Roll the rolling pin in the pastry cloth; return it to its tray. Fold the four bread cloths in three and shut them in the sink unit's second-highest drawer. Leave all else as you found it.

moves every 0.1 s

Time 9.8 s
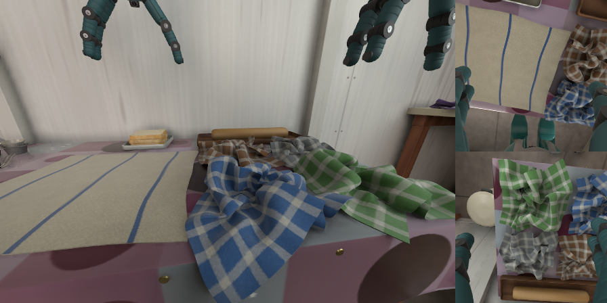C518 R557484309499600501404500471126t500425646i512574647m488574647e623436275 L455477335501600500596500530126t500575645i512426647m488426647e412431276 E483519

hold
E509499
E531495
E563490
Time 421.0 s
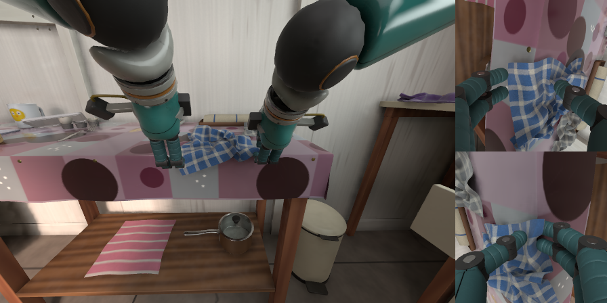C520 R519528337499567574502574433009t500487645i512513647m488513647e587459302 L471523326486569571486428568051t500535645i512467647m488466647e412456301 E500520

R500499498t500505500i500495500m500495500
R500498497t500505500i500495500m500495500
R500498497t500505500i500494500m500495500
R500499497t500505500i500494500m500494500
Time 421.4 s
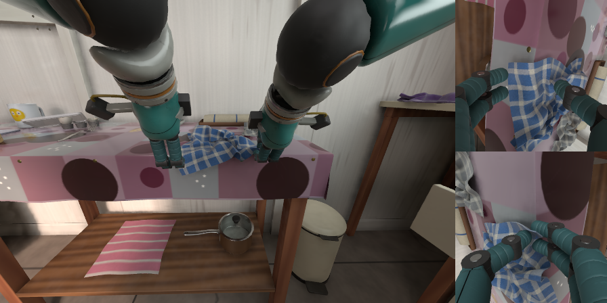C520 R519527336499567574502574433000t500493646i512507647m488508647e587459302 L471523326486569571486428568051t500535645i512467647m488466647e412456301 E500520

Rt500505500i500494500m500494500
Rt500502499i500497499m500497499
Rt500516492i500487494m500487494
Rt500528483i500477487m500477487
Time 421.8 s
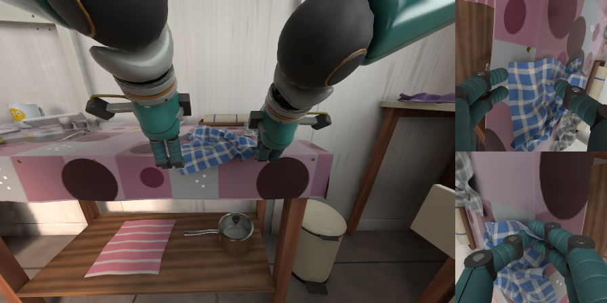C520 R519527335499567574502574433000t500494646i512504647m488506648e587459302 L471523326486569571486428568051t500535645i512467647m488466647e412456301 E500520

Rt500535475i500471482m500471482
hold
Ri500477486m500471483
Rt500532477i500478486
R501499500
R504499501
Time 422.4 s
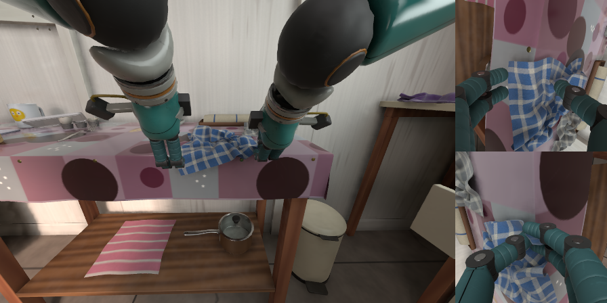C520 R519527335499567574502574433000t500496645i512499645m488505647e588459302 L471523326486569571486428568051t500535645i512467647m488466647e412456301 E500520

R507499501
R512499502
R516499502
R518499502
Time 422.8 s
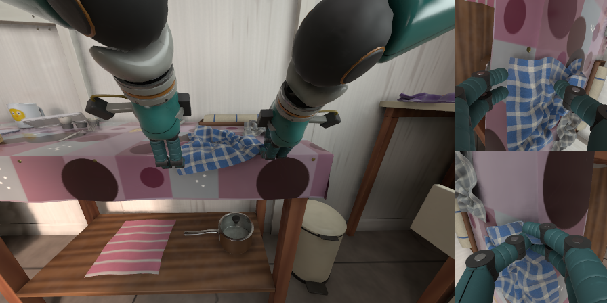C520 R524527336499567574502574433000t500496645i512499645m488505647e593458300 L471523326486569571486428568051t500535645i512467647m488466647e412456301 E500520

R518498503
R518498503
R518498503
R518498503e516493489
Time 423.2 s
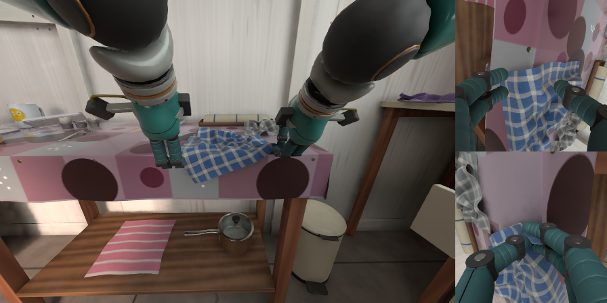C520 R531526337499567574502574433000t500496645i512499645m488505647e601456295 L471523326486569571486428568051t500535645i512467647m488466647e412456301 E500520

R517498502e516493489
R513499502e513497491
R509499502e508498494
R505499501
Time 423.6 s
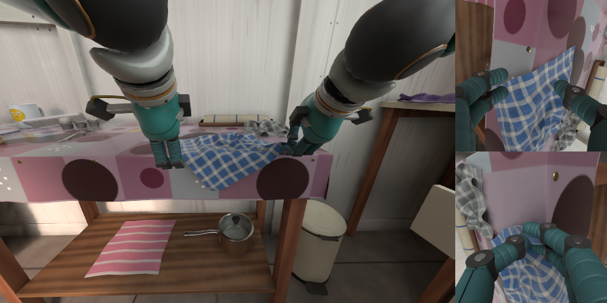C520 R538525338498567574502575433000t500496645i512499645m488505647e606454291 L471523326486569571486428568051t500535645i512467647m488466647e412456301 E500520

hold
hold
hold
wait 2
Lt500499500i500501500m500501500
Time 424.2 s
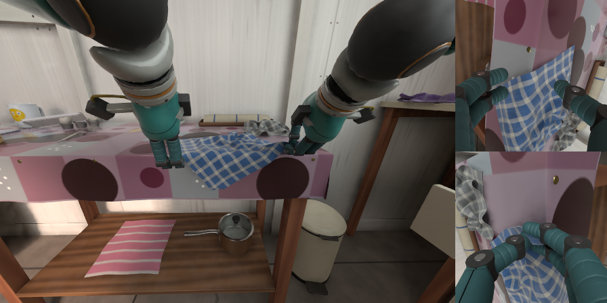C520 R538525338499567574502574433000t500496645i512499645m488505647e606454291 L471523326486569571486428568051t500535645i512467647m488466647e412456301 E500520

R499496501499500500500 L499498501500500499500t500495500i500505500m500505500
R498492502498500500500 L499497501499501498500
R496486503497500500500 L498494502499502496500t500499500i500501500m500501500
R494480504495500500500 L496492503499502495500t500492499i500507499m500506499
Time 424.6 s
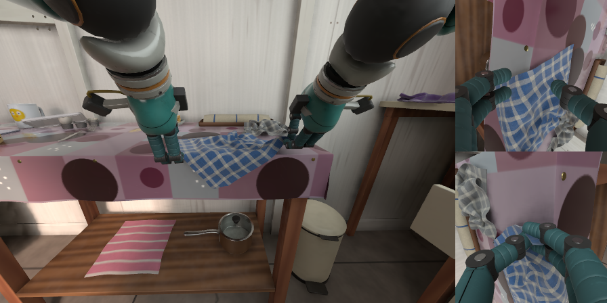C520 R537521339498570572502572430000t500496645i512499645m488505647e606451291 L471521327490570570484429569044t500531645i512470647m488470647e409455300 E500520

R493473506493501500500 L495489504498503493500t500499500i500501500m500501500
R492468506492501500500 L495487505497503492500t500492499i500506499m500506499
R491465506492500500500 L494487505497503491500t500502500i500499500m500500501
R490465506492500500500 L495487505498504490500m500499500
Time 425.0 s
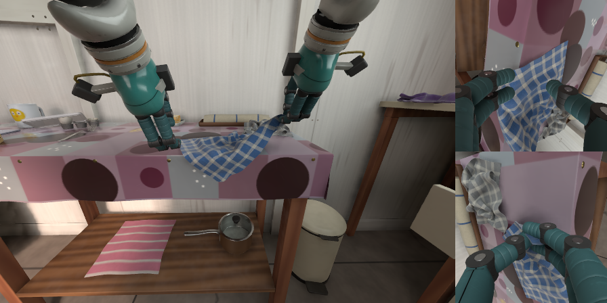C520 R533507341499577563501563423000t500496645i512499645m488505647e604442289 L468516329502574568479434572036t500527645i512474646m488473647e398451293 E500520

R490465505492501500500 L496488504498504489500
R489466503492502501500e489478498 L496489503497504488500m500499500
R489466501492503501500 L497490502497504487500
R488467499492503501500 L498491500497504486500
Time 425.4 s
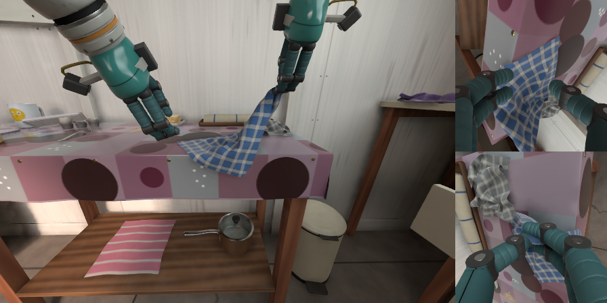C520 R528492342499585553498553415000t500496645i512499645m488505647e600432288 L468511330520574564472442576040t500529645i512473646m488472647e386450283 E500520

R488468499493504502500 L499492499498504485500e478497475
R488469498494504502500 L500493499498504485500
R489468498494504502500 L500493499497504484500
R489469498493504502500 L499493499497504484500
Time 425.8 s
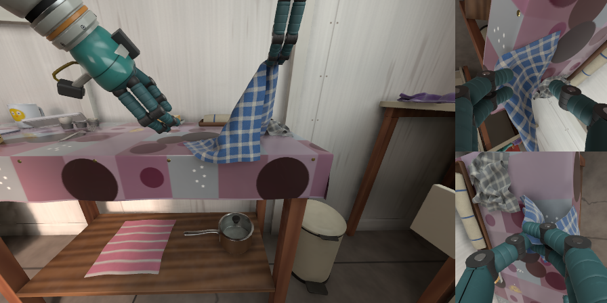C520 R523478340499589545492544411000t500496645i512499645m488505647e594427289 L468507329541569560464452580040t500529645i512473646m488472647e377449273 E500520

R488469498493504502500 L499492499498504485500
R488469498494504502500 L500493499498504485500
R489470497495505502500e483485499 L501494498497504485500
R490472497495506502500 L501494498496504486500
